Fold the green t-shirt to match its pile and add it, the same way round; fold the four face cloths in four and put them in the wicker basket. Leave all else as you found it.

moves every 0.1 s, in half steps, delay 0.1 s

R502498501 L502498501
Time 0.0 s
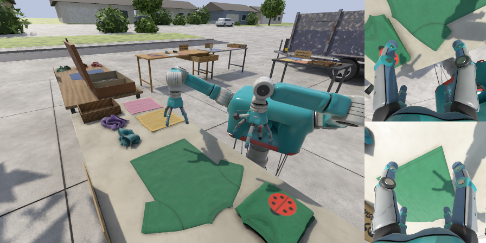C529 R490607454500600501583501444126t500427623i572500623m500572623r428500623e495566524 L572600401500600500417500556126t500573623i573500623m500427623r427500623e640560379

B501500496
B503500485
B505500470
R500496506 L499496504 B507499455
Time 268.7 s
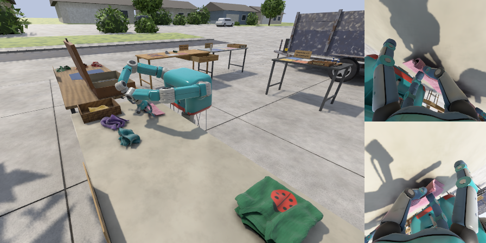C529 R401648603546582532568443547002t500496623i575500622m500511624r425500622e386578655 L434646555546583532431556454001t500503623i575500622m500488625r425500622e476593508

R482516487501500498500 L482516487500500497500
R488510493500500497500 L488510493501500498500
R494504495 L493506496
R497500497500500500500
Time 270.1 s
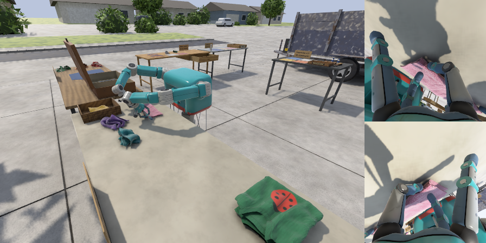C529 R396652600548581533567442546020t500483623i590500614m500516623r406500611e385583649 L430650552548581534433559454020t500517623i592500612m500484623r408500612e473597512

Rt500501500 Li503500497r497500497
Ri503500497r499500499 Lt500499500
Ri503500497
R495494496497500503500 L494496495496500505500i502500498r498500498
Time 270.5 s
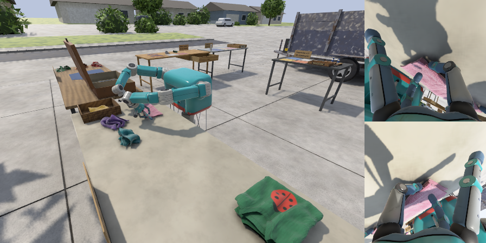C529 R396652600548581533567442546021t500483623i594500611m500517623r404500609e385583649 L430650552548581534433559454022t500518623i594500610m500483623r406500610e473597512

R482492487495500509500i502500498 L480492486492500509500i502500498r498500498
R476486482491500514500 L474488481491500514500
R479482485490500515500 L479484485490500515500
R485476490489500517500i502500498e504474511 L486476488489500517500
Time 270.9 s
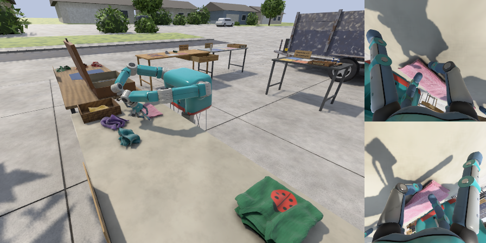C529 R392650598542586530571449549021t500483623i592500612m500517623r405500609e386582649 L426649549542586529429551452022t500517623i594500611m500483623r406500611e472595513

R491472492489500517500e506468515 L492470494489500517500i502500498r498500498
R495474496491500511500i502500498e505472512 L495474496493500512500
R500486500496500505500i502500498e502488507 L498486499496500505500
Ri502500498 L500496503499500502500i502500498r498500498
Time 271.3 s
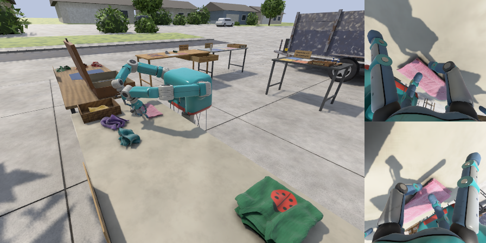C529 R390646596534591523575459552021t500483623i591500613m500517623r405500609e387576651 L423644547533591523425541448022t500517623i593500612m500483623r407500612e474590511

hold
L502496501
R502496501t500491500i504500497m500509500 L501494498t500507500i502500498m500494500r498500498
R502494501499498502500t500488500m500512500 L504492498499500502500i504500496r496500496
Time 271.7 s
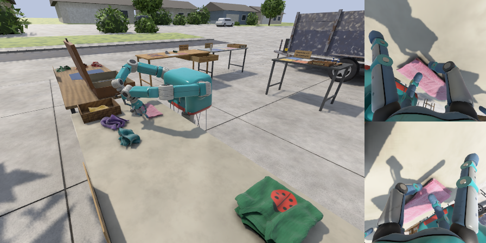C529 R390646596534591523575459552022t500483623i590500614m500518623r405500609e387576652 L423644548533592523424540448022t500517623i592500612m500482623r408500612e474589511

R504492501496494502500 L507488495496500505500
R507488501494490500500i503500497 L509482489495500506500t500502500
R508486499493486502500i503500497 L514476483495500509500
R510482498492484504500i503500497 L515472479493500512500
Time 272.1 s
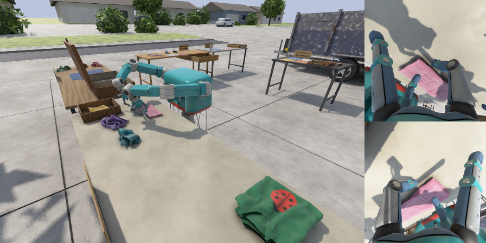C529 R391644596532592522573461557044t500471623i593500611m500529623r405500609e387575652 L425642546530593520423536447034t500524623i592500612m500477623r408500612e476587509

R513478497489480504500 L516466474490498515500
R516478500486476504500 L518462473487498515500
R520482498485472503500 L519462471487500518500
R521486497485468503500 L517464470486500520500
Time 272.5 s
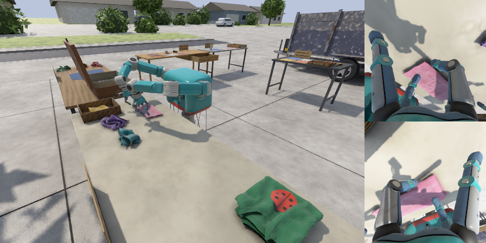C529 R393641595526595519563469571045t500471623i593500611m500529623r405500609e387573655 L428635540519597513420523444034t500524623i592500612m500477623r408500612e482580503

R522492495486466504500 L514468470486500520500
R525496495489466504500 L512470471487500518500
R529498493490466502500 L507472470487500518500
R531498492490466502500 L506472468487500518500
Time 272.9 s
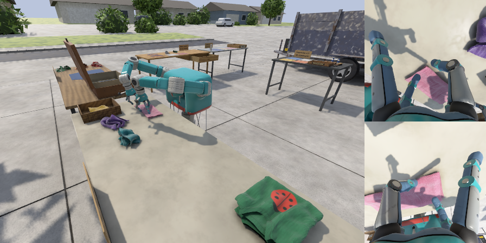C529 R398640594519597515543478588045t500471623i593500611m500529623r405500609e387571657 L430628533504600503418505443034t500524623i592500612m500477623r408500612e491574497

R532498493492466504500 L504472470486500520500e533470489
R532498493491466505500 L503474469485500518500e533474489
R535498493489464504500 L501474467485500518500
R535500490490464502500 L497476466487500518500
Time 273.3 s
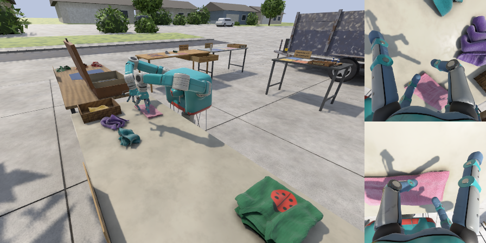C529 R405640592513598512519486597045t500471623i593500611m500529623r405500609e388571655 L430623525489599492419487443034t500524623i592500612m500477623r408500612e498568494

R535500490492466504500 L494478466487500518500
R536500491492466504500e505492488 L494480466486500520500
R536500491492466504500 L491482467486500520500
R536502491490466502500 L490484468487500518500
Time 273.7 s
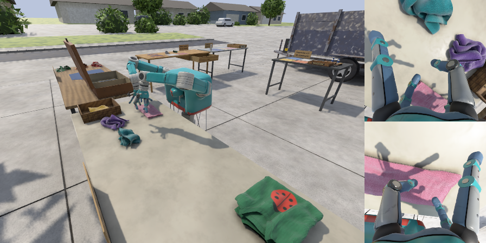C529 R412641589508599508492492599045t500471623i593500611m500529623r405500609e388570653 L428619517475595483422470446034t500524623i592500612m500477623r408500612e504566491

R536502491490466502500 L487488468487500518500
R536502491492466504500 L488490474489500517500
R536508491493466505500 L490492478491500514500
R536516491495468503500 L491494482492500509500
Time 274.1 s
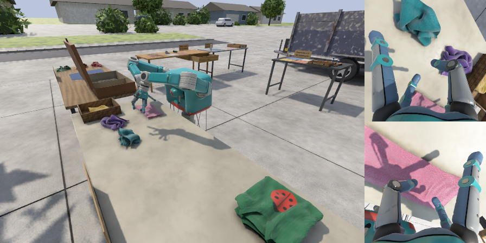C529 R420642587504600503466498594045t500471623i593500611m500529623r405500609e389570650 L425617511463589475427455449034t500524623i592500612m500477623r408500612e508565489

R531524492495470503500 L495496488495500506500
R524526494496474505500 L498496493496500505500
R517528496497482503500 L498496496
R510528498499490502500
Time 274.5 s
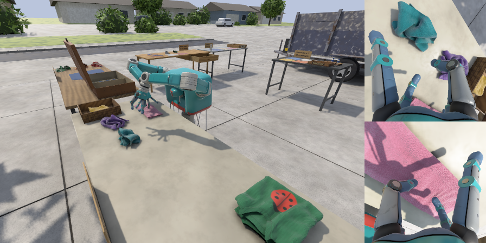C529 R426647585500600501447500585045t500471623i593500611m500529623r405500609e389573645 L423616508459587471429450451034t500524623i592500612m500477623r408500612e509566489

R504526501
R503518503
R502508501
hold
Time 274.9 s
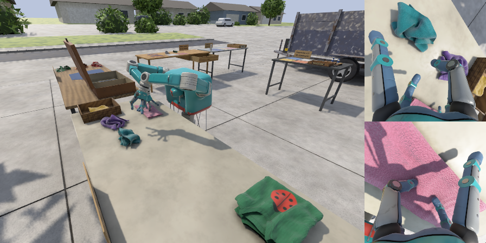C529 R426653585500600500445500583045t500471623i593500611m500529623r405500609e389576643 L423616508459587471429450451034t500524623i592500612m500477623r408500612e509566489

hold
hold
R502504501
R502510501 L502498501
R502508501
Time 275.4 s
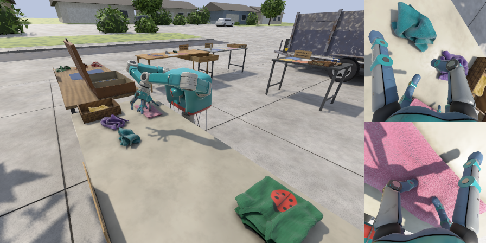C529 R426654585500600500445500583045t500471623i593500611m500529623r405500609e389577642 L423616508459587471429450451034t500524623i592500612m500477623r408500612e509566489

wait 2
Rt500504501m500496501
hold
R502504501t500505500
Rt500506500m500495500
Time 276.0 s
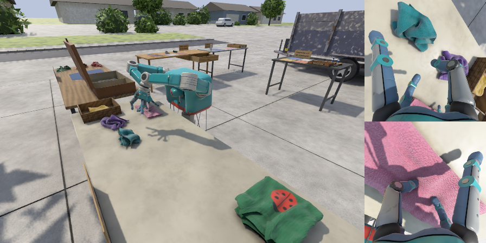C529 R426654585500600500445500583040t500474624i593500611m500527623r405500609e389577642 L423616508459587471429450451034t500524623i592500612m500477623r408500612e509566489

Rt500506500m500495500
Rt500505500m500495500
Rt500505500m500495500
Rt500505500m500495500
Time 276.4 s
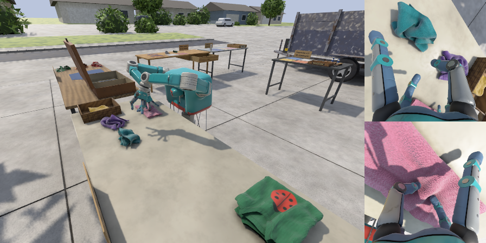C529 R426654585500600500445500583029t500480623i593500611m500523623r405500609e389577642 L423616508459587471429450451034t500524623i592500612m500477623r408500612e509566489

Rt500505500
Rt500505500m500496501
Rt500505500m500496501
Rt500505500m500496500
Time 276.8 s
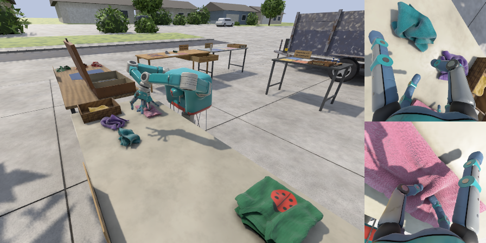C529 R426654585500600500445500583020t500486623i593500611m500519623r405500609e389577642 L423616508459587471429450451034t500524623i592500612m500477623r408500612e509566489

Rt500505500m500495500
Rt500506500m500495500
Rt500502499m500498499r499500499
R500506503500500500500t500509495i502500498m500487494r501500500
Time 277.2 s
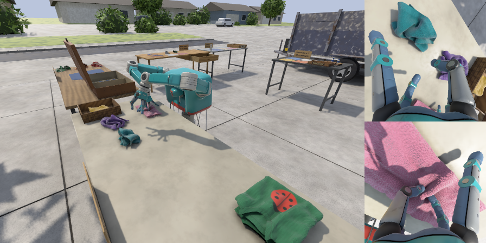C529 R426654585500600500445500583014t500489624i593500611m500517624r405500609e389577642 L423616508459587471429450451034t500524623i592500612m500477623r408500612e509566489

Rt500515491i499500501m500478488r503500502
Rt500518489i496500503m500474485r505500504
Ri495500504m500477486r505500504
R502502501i495500504r504500503
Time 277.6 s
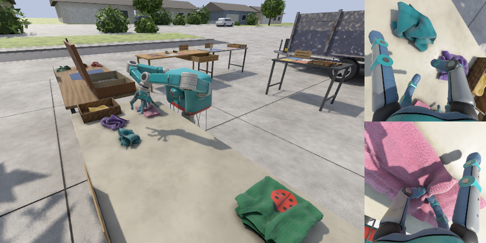C529 R426654585500600500445500583005t500494622i590500614m500512622r411500615e389577642 L423616508459587471429450451034t500524623i592500612m500477623r408500612e509566489

Ri495500504
Rr502500501
hold
hold
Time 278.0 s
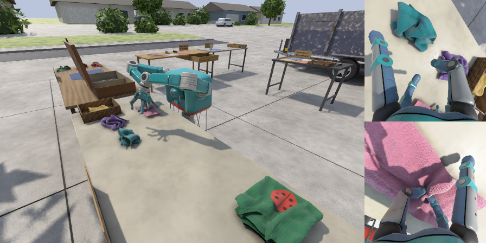C529 R426654585500600500445500583005t500494622i585500617m500512622r416500618e389577642 L423616508459587471429450451034t500524623i592500612m500477623r408500612e509566489

hold
Rr497500498
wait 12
R502500501e503496497
R502496501e503490500
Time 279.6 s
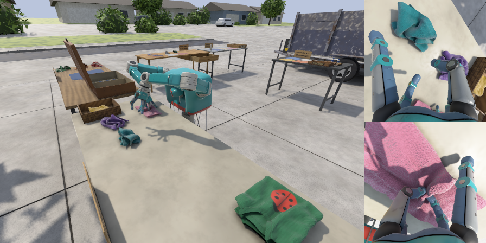C529 R426654585500600500445500583005t500494622i585500618m500512622r418500619e389577642 L423616508459587471429450451034t500524623i592500612m500477623r408500612e509566489

R502490501e502494501
R502484501e500490506
R502476501e502490504
R502468501e502486507
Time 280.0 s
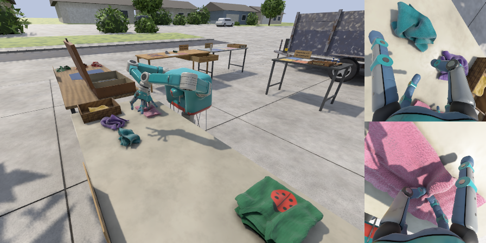C529 R426652585500600500445500583005t500494622i585500618m500512622r417500619e389575642 L423616508459587471429450451034t500524623i592500612m500477623r408500612e509566489

R502462501
R499456502
R499448502
R500444500
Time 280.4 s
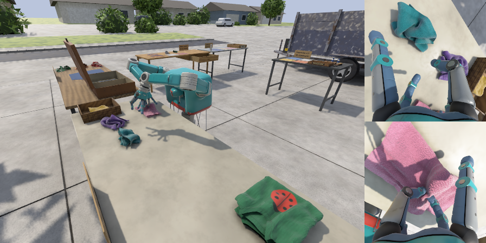C529 R426645585500600500445500583005t500494622i585500618m500512622r417500619e390571644 L423616508459587471429450451034t500524623i592500612m500477623r408500612e509566489

R500440500
R499434502499502502500
R493426502497508503500
R486420501497512503500e516458521
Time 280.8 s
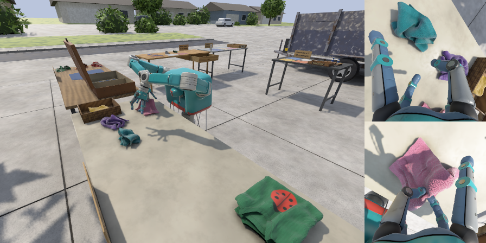C529 R426632585499600500445500584005t500494622i585500618m500512622r417500619e392566648 L423616508459587471429450451034t500524623i592500612m500477623r408500612e509566489

R482422500496514505500
R476428501496514505500
R470440501495518506500
R467450501492524506500
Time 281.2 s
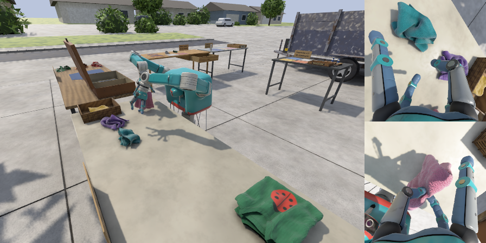C529 R421616585496600497454501589004t500494622i585500618m500512622r417500619e394558653 L423616508459587471429450451034t500524623i592500612m500477623r408500612e509566489

R465456502492528506500
R462458502492528506500
R456462502491528505500
R453466503489528507500m500479487
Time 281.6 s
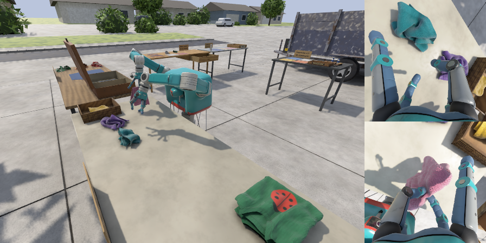C529 R413606585491599493472505596004t500494622i585500618m500511621r417500619e396554658 L423616508459587471429450451034t500524623i592500612m500477623r408500612e509566489

R451468503491528508500
R449470504492526506500
R448474503491526505500
R446478502489528507500
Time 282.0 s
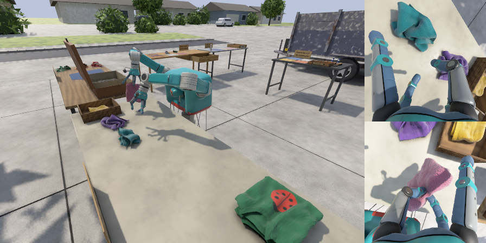C529 R402600585484598488492511599004t500494622i585500618m500511621r417500619e396553662 L423616508459587471429450451034t500524623i592500612m500477623r408500612e509566489

R448480503489528507500
R449480502488526505500
R446482502486526504500e501498517
R445484503485526503500
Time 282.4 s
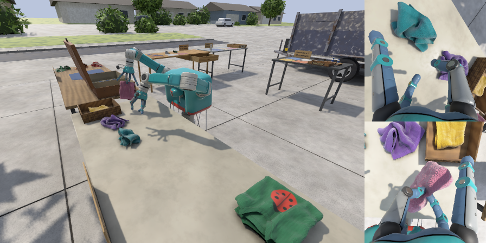C529 R390596585477596484512519597004t500493622i585500618m500511621r417500619e396553666 L423616508459587471429450451034t500524623i592500612m500477623r408500612e509566489

R445482503485526506500
R442484504485526506500
R439486501485526503500
R439488501485526503500
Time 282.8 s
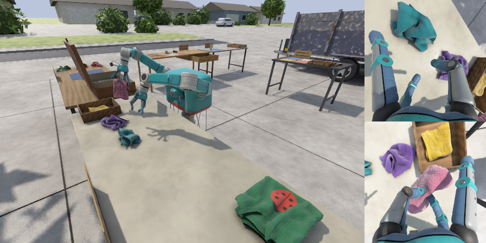C529 R377593586471593478530530590004t500493622i585500618m500511621r417500619e396554669 L423616508459587471429450451034t500524623i592500612m500477623r408500612e509566489

R438490500486526504500
R438490500486526504500
R437494494483524504500
R433496493483524504500
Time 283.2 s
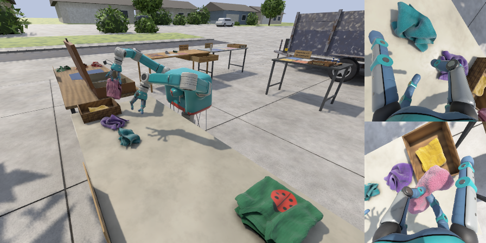C529 R362591585464590475546540579004t500493622i585500618m500511621r417500619e395556669 L423616508459587471429450451034t500524623i592500612m500477623r408500612e509566489

R430498493482524503500
R428498492481522505500
R431500489481520505500e494510485
R436502486483520504500
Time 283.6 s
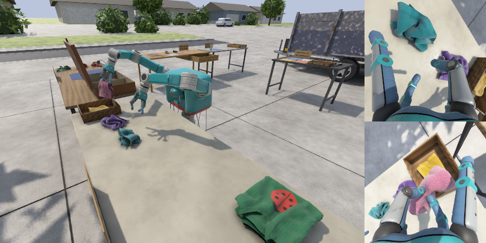C529 R346591583457585470557551564004t500493622i585500618m500510621r417500619e393559667 L423616508459587471429450451034t500524623i592500612m500477623r408500612e509566489

R445502482483518504500
R454504480486514504500
R464504480489508504500
R470506480492506506500
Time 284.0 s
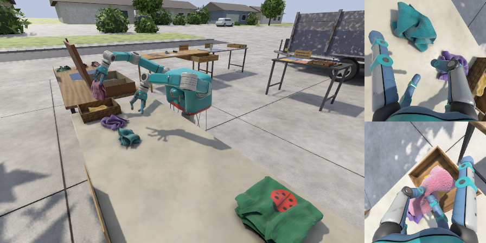C529 R333592579451580466563560549004t500493622i585500618m500510621r417500619e391562662 L423616508459587471429450451034t500524623i592500612m500477623r408500612e509566489

R474510481495504506500
R479510485495502503500
R483508489495502503500
R486506491
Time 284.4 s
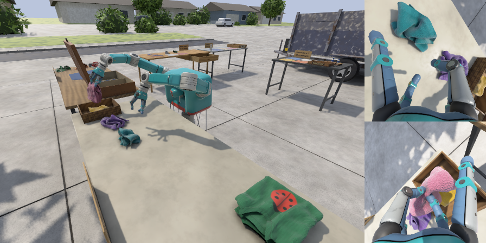C529 R327595575447577464563564545004t500493622i585500618m500510621r417500619e390564657 L423616508459587471429450451034t500524623i592500612m500477623r408500612e509566489

R491502495497502503500
R497500497
R500498500
R502498501
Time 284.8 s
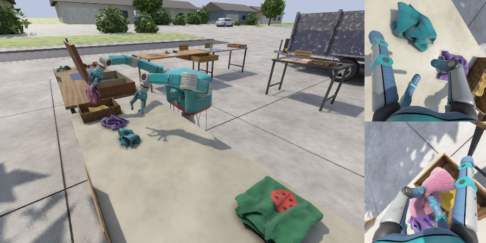C529 R325596573445575463562566543004t500493622i585500618m500510621r417500619e390566655 L423616508459587471429450451034t500524623i592500612m500477623r408500612e509566489

hold
hold
hold
hold
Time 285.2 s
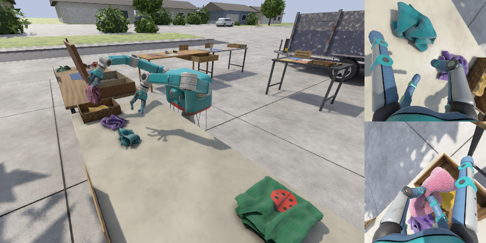C529 R325596573445575463562566543004t500493622i585500618m500510621r417500619e390566655 L423616508459587471429450451034t500524623i592500612m500477623r408500612e509566489

hold
hold
hold
hold
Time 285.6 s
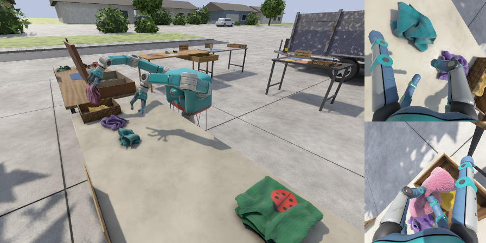C529 R325596573445575463562566543004t500493622i585500618m500510621r417500619e390566655 L423616508459587471429450451034t500524623i592500612m500477623r408500612e509566489

hold
hold
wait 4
R498496499
R495496496
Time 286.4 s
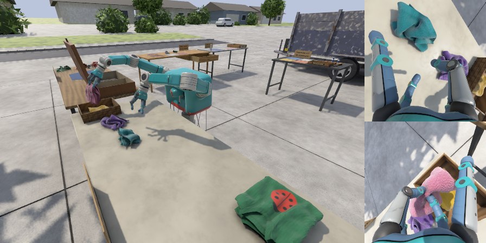C529 R325596573445575463562566543004t500493622i585500618m500510621r417500619e390566655 L423616508459587471429450451034t500524623i592500612m500477623r408500612e509566489

R492498494497500503500
R486500491496500505500
R479502488496500505500
R476504482495500506500
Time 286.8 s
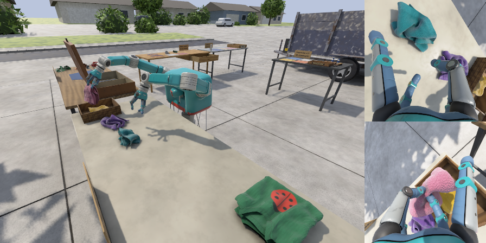C529 R322597572444574462561568542004t500493623i585500618m500510621r417500619e390567653 L423616508459587471429450451034t500524623i592500612m500477623r408500612e509566489

R473508480494500508500
R470510480494500510500
R471514481494500510500
R474520481492500509500
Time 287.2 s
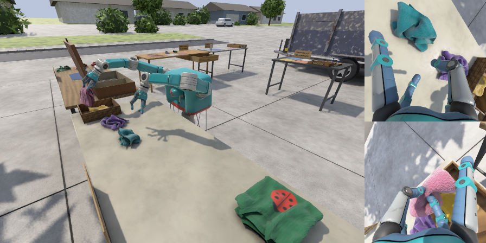C529 R315599567440568459556573539004t500493623i585500618m500510621r417500619e389571648 L423616508459587471429450451034t500524623i592500612m500477623r408500612e509566489

R473526482494500508500
R474532484495500506500
R482536487496500507500
R491538492496502507500
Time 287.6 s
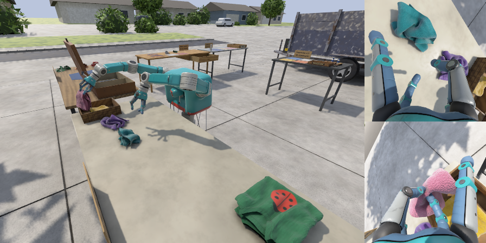C529 R309606563437564456552577536004t500492623i585500618m500510621r417500619e389577643 L423616508459587471429450451034t500524623i592500612m500477623r408500612e509566489

R503540500
R512540507
R518530515501500496500
R526522522504500493500
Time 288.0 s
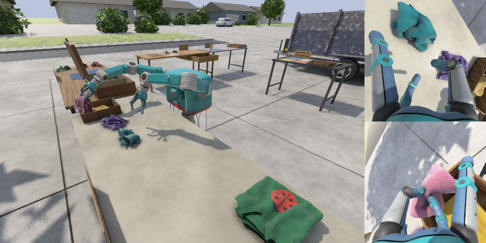C529 R310616563435562456551578535004t500492623i585500618m500510621r417500619e387580645 L423616508459587471429450451034t500524623i592500612m500477623r408500612e509566489

R533516523506500490500
R535516524508500491500
R533518523506500492500
R532522521505500491500
